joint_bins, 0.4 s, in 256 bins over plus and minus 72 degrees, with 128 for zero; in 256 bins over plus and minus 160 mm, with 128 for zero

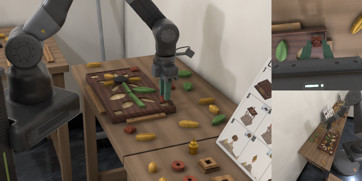R joints 51 43 97 0 39 -11, 301 -394 63, 2 -2 -100, -64 -77 0, 27. Torso joints 424. Camera -822 -928 679, 78 45 -44, 50 -86 0

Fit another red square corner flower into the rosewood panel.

128 130 128 128 126 128 49 128
